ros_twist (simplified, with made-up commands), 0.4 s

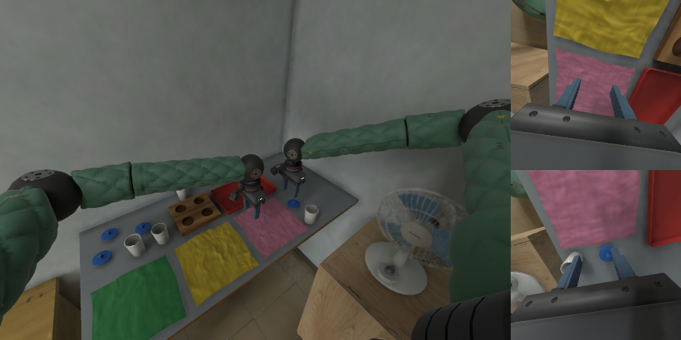R 708 -436 149, 0 0 -100, 98 21 0, 54. L 664 -238 149, 0 1 -100, 98 22 0, 55. Base. Camera 147 -41 745, 75 -31 -58, -38 -92 0

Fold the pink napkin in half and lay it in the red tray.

right_twist: {linear: {x: 0.000, y: -0.001, z: -0.046}, angular: {x: 0.00, y: 0.00, z: 0.00}}
right_gripper: {position: 0.054}
left_twist: {linear: {x: 0.000, y: -0.001, z: -0.046}, angular: {x: 0.00, y: 0.00, z: 0.00}}
left_gripper: {position: 0.055}
cmd_vel: {linear: {x: 0.000, y: 0.000}, angular: {z: 0.000}}
